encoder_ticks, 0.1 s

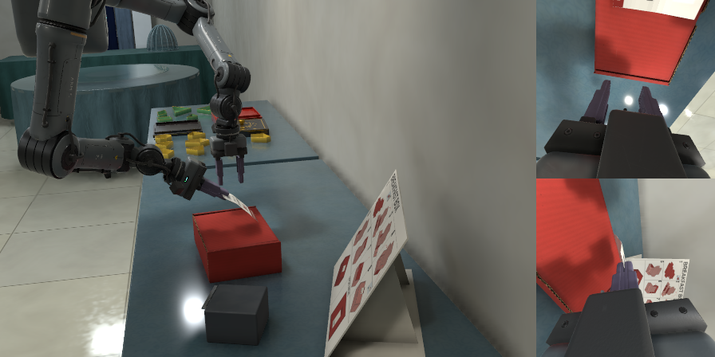R joints -18 5 -59 93 60 -16 -87, 329 -12 969, 85 -3 -53, 53 -1 85, 0. L joints 72 25 -117 97 -57 -20 70, 375 127 962, 0 0 -100, -100 0 0, 47. Torso joints 668. Base. Camera 107 -1515 1479, 21 93 -30, 97 -24 -4
1847,2103,1372,3101,2734,1871,1060,0,2872,2335,713,3150,1400,1825,2842,47,668,0,0,2048

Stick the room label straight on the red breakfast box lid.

1861,2081,1369,3077,2724,1868,1056,0,2871,2334,714,3150,1401,1825,2843,47,668,0,0,2048
